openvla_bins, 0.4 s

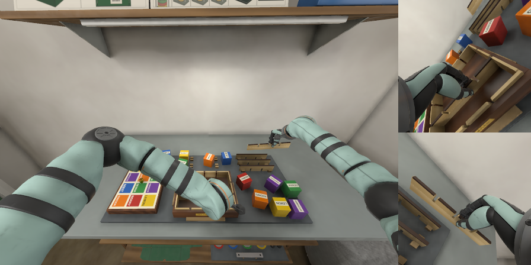R 379 61 685, 0 80 60, 1 -60 80, 1, tips 13 33 105, 20 46 106, 6 47 105. L 51 245 518, -4 79 62, -6 61 -79, 4, tips 12 -30 105, 20 -47 105, 6 -47 106. Base. Camera 540, -1 -83 -56

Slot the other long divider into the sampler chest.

122 125 122 128 128 128 0 128 128 128 128 128 128 128 128 128 128 103 112 128 128 128 61 128 135 128 128 119 128 128 119 128 128 128 128
